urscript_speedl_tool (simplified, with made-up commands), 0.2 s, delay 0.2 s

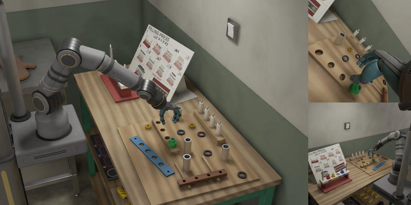R 62 966 1366, 0 100 0, 91 0 41, 34, tips 13 16 104, 18 63 106, 4 62 106. Base. Camera 1085, 0 54 84, 100 0 0

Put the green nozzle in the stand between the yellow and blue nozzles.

speedl(in_tool([-0.045, -0.008, 0.071, 0.00, 0.04, 0.01]), a=5)
rq_move(145)
set_thumb([0.000, 0.000, 0.000])
set_index([0.000, 0.000, 0.000])
set_middle([0.000, 0.000, 0.000])
set_base([0.000, 0.000, 0.00])
